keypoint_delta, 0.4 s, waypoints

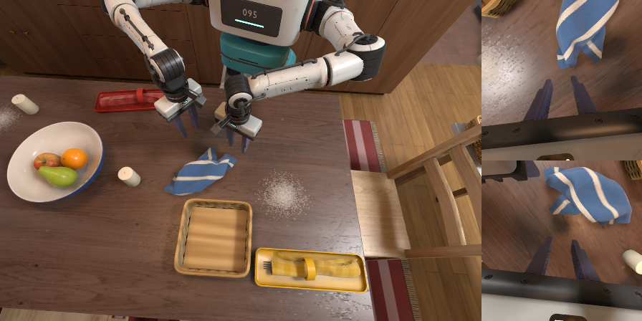R -161 631 414, 0 100 0, -68 0 -73, 40. L 2 665 371, 0 100 0, -86 0 51, 40. Base. Camera 754, 2 90 43, 100 -2 0

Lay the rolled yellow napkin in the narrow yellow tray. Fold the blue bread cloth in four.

R500500500 L487516485491499481506500517
